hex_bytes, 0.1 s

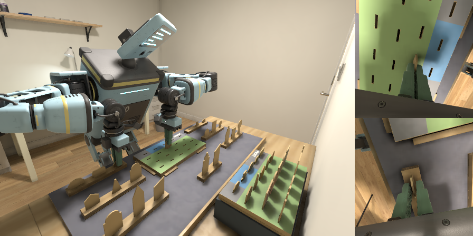R -218 401 555, -1 100 0, 76 1 -65, 10. L -29 381 688, 0 100 0, -75 0 66, 2. Base. Camera 444, 1 36 93, 100 -3 0

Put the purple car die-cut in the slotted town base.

7FF7FF804800800800FF080380181B800800800FFF800800800
